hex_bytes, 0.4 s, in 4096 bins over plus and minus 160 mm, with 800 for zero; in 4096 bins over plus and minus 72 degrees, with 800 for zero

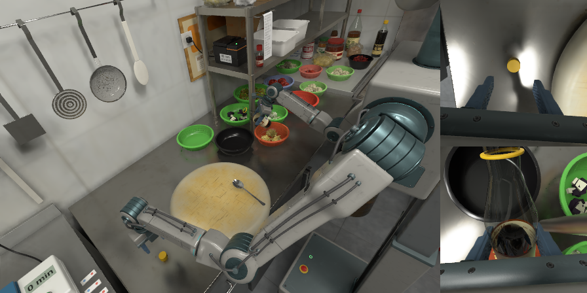R 123 749 1115, -44 89 14, -5 -18 98, 59. L -341 793 423, 0 100 0, 66 0 75, 60. Camera 1715, -8 64 77, 99 12 0

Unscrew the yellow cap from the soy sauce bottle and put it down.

8018008008008008008D87FB80A7E7800800800745
